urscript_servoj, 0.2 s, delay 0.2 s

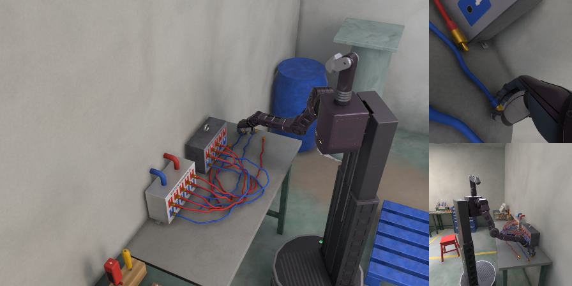R joints 2 27 35 64 10 -40 -10, 357 -590 14, -10 -29 -95, 85 -52 7, 14, tips 12 25 104, 20 51 105, 5 51 105, -8 34 55, -18 33 49. Torso joints 815. Base. Camera 683 1366 1508, -6 -78 -62, -99 10 -3
servoj([0.0348, 0.4745, 0.6170, 1.1213, 0.1719, -0.6936, -0.1827])
rq_move(212)
set_thumb([0.012, 0.025, 0.104])
set_index([0.020, 0.051, 0.105])
set_middle([0.005, 0.051, 0.105])
set_ring([-0.008, 0.034, 0.055])
set_little([-0.018, 0.033, 0.049])
set_torso([0.815])
set_base([0.000, 0.000, 0.0000])

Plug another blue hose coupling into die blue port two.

servoj([-0.0085, 0.4651, 0.6307, 1.2053, 0.1793, -0.7406, -0.1777])
rq_move(254)
set_thumb([0.014, 0.041, 0.099])
set_index([0.018, 0.043, 0.102])
set_middle([0.005, 0.041, 0.101])
set_ring([-0.008, 0.034, 0.051])
set_little([-0.018, 0.033, 0.046])
set_base([0.000, 0.000, -0.0003])
